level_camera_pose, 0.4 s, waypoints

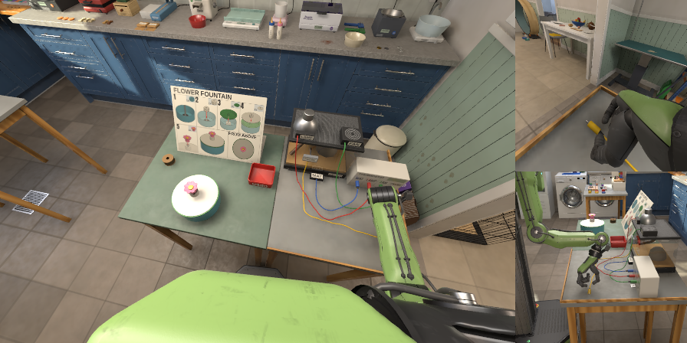R 482 719 171, 36 92 14, 11 11 -99, 12, tips 17 28 107, 17 66 108, 6 44 74, -10 40 66. Base. Camera 743, 0 84 54, 100 0 0
R620680293536592514511511401012t500500500i500500500m500500500r500500500 B500500500

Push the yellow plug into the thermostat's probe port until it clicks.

R622684292532595504504503400011i499500500m500500499
